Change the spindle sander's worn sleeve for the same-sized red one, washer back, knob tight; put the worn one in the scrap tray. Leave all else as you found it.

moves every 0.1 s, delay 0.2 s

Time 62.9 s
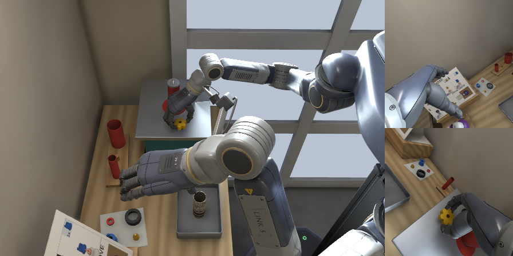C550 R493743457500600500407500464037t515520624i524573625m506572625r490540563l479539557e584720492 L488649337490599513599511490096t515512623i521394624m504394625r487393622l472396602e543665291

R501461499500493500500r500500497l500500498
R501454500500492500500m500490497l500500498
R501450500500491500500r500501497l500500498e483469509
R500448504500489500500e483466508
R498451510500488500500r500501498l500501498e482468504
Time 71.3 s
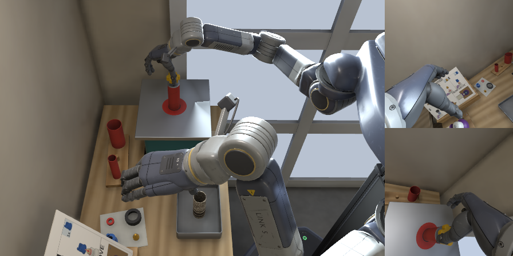C550 R475712483501600500413500550079t518495624i524589625m506589625r490540566l479539560e566692497 L489649337490599513599511490096t515512623i521394624m504394625r487393622l472396602e543665291

R510499520500491500500t494509501
R519499513500490500500t492505500
R523500503500490500500t490497500
R522501491500490500500t490489500
R516501480500490500500t495484500
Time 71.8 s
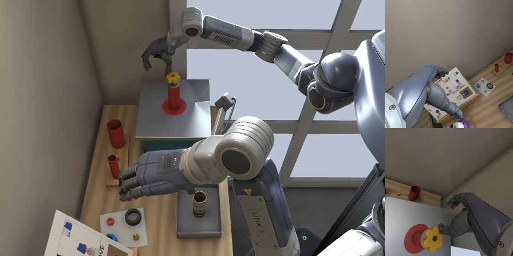C550 R475712491500600500406500534055t519519624i524589625m506589625r490540566l479539560e570692498 L488649337490599513599511490096t515512623i521394624m504394625r487393622l472396602e543665291

R507500474500490500500t500483499e500501500
R496499472500490500500t506487499
R486499477500491500500t509493500
R479499485500491500500t510499501
R478499497500491501500t508505501
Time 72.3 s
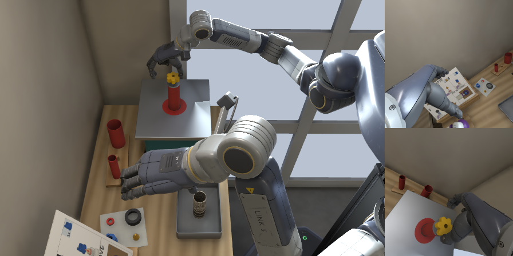C550 R480713481501600500401500516077t508497623i524589625m506589625r490540566l479539560e573695499 L489648337490599513599511490096t515512623i521394624m504394625r487393622l472396602e543665291

R482500508500491501500t502508501
R489500516500491500500t497509501
R500499520500490500500t493508501
R511500520500490501500t491505500
R521501514501490501500t489498499
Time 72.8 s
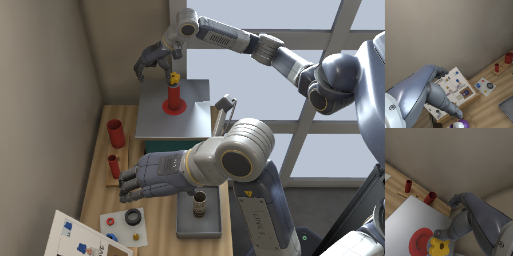C550 R470713481501600500400501498069t525505624i524589625m506589625r490540566l479539560e566694496 L488649337490599513599511490096t515512623i521394624m504394625r487393622l472396602e543665291

R525501504501490500500t486490499
R525501492500490499500t491482500e513506504
R519500481499490499500t498480500e508504502
R509500473500490500500t505485500e498502499
R498500473500491500500t508492500
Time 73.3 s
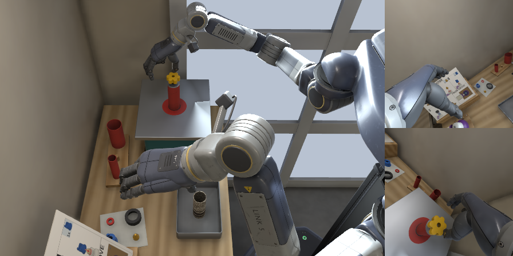C550 R479713484500600500402500480066t506508623i524589625m506589625r490540566l479539560e573696499 L488648338490599513599511489096t515512623i521394624m504394625r487393622l472396602e543665291

R487500478500491500500t509498501
R481499487500491500500t508503501
R480499498500490500500t503508501
R483500509500490500500t498510501
R491500518500491501500t493510501
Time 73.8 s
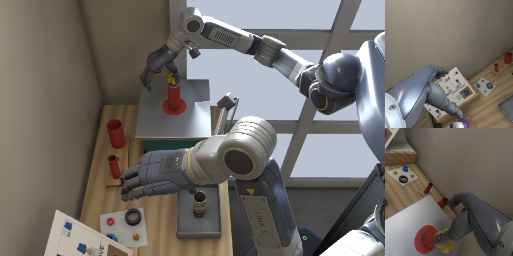C550 R476713473501600500407501463080t522493623i524589625m506589625r490540566l479539560e568696497 L489648337490599513599511490096t515512623i521394624m504394625r487393622l472396602e543665291

R502500522500490501500t488507500
R513501521500490500500t489500499
R522501515500490500500t486492499
R527501504500490500500t491486500
R525501494500491500500t498481500e512505505
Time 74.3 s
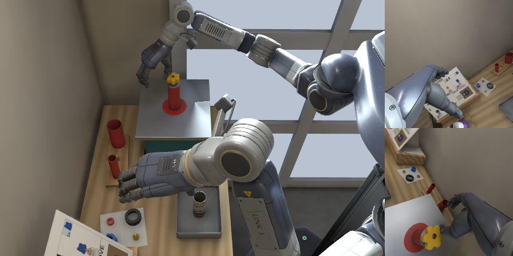C550 R474713480500600500415500447055t515519623i524589625m506589625r490540566l479539560e564694495 L488649337490599513599511490096t515512623i521394624m504394625r487393622l472396602e543665291

R519500488500493500500t506482500
R514499488500496499500t510490500
R515499495500498499500t510495501
R514500504t509500501
R508500514t504505501
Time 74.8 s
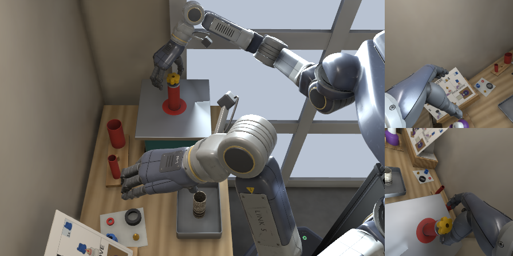C550 R484713477500600500423500436077t510497623i524589625m506589625r490540566l479539560e570697497 L489648337490599513599511489096t515512623i521394624m504394625r487393622l472396602e543665291

R502500516t501507501
R500500509t499506501
R500499501
hold
hold
